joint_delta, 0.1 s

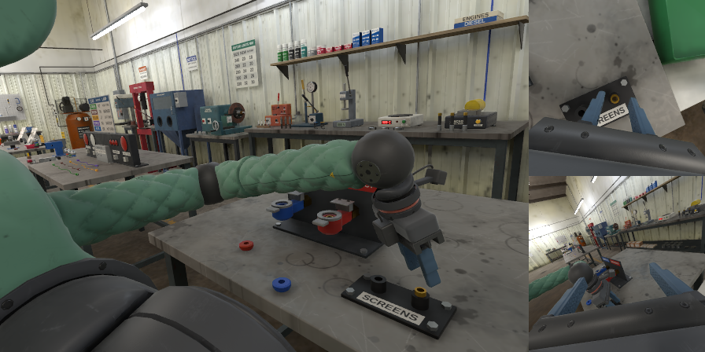R joints 11 46 51 136 -74 78 2, 468 -485 319, 74 67 -7, 66 -74 -11, 110. L joints 85 1 -78 111 -108 92 57, 534 -316 77, 22 -26 -94, -77 -64 0, 42. Torso joints 516. Camera 5 -366 376, 81 53 -24, 53 -85 -8

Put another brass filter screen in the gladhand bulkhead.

L498501498500498498497500
